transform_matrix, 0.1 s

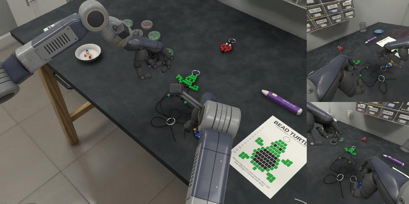R 558 -11 45, -11 41 -91, 97 26 0, 20, tips 16 22 106, 17 71 108, 6 43 73, -10 41 64, -22 39 59. L 570 132 97, -11 -41 -90, -97 25 0, 17, tips 17 -24 106, 17 -70 108, 6 -44 74, -10 -40 66, -21 -39 59. Camera 130 -332 711, 45 49 -75, 71 -70 -4
right matrix: -0.238 0.966 -0.105 0.558 0.876 0.260 0.407 -0.011 0.420 0.005 -0.907 0.045; gripper: 0.020; thumb: 0.016 0.022 0.106; index: 0.017 0.071 0.108; middle: 0.006 0.043 0.073; ring: -0.010 0.041 0.064; little: -0.022 0.039 0.059
left matrix: -0.227 -0.968 -0.108 0.570 -0.875 0.251 -0.414 0.132 0.428 0.000 -0.904 0.097; gripper: 0.017; thumb: 0.017 -0.024 0.106; index: 0.017 -0.070 0.108; middle: 0.006 -0.044 0.074; ring: -0.010 -0.040 0.066; little: -0.021 -0.039 0.059

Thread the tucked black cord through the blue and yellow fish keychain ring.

right matrix: -0.239 0.965 -0.108 0.554 0.875 0.262 0.407 -0.036 0.421 0.003 -0.907 0.070; thumb: 0.016 0.022 0.107; index: 0.017 0.072 0.108; ring: -0.010 0.040 0.065; little: -0.021 0.039 0.059
left matrix: -0.227 -0.968 -0.108 0.570 -0.875 0.251 -0.413 0.132 0.427 0.001 -0.904 0.097; gripper: 0.018; thumb: 0.017 -0.024 0.107; index: 0.017 -0.069 0.108; ring: -0.010 -0.040 0.065
